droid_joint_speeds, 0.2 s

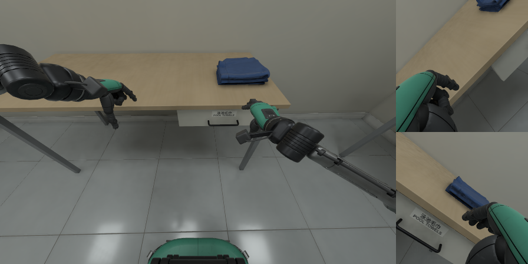R joints 33 58 -35 137 7 -67 61, 531 -179 862, 47 2 -88, 88 3 47, 96, tips 15 -12 123, 21 106 124, 4 106 125, -13 107 122, -27 101 104. L joints 109 80 -89 128 66 -58 43, 519 233 923, 14 -3 -99, -96 23 -14, 71, tips 15 12 123, 15 -105 123, 6 -44 74, -10 -40 66, -21 -39 59. Torso joints 160. Base. Head 0 35. Camera 189 0 1197, 66 0 -75, 0 -100 0

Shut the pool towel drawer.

done
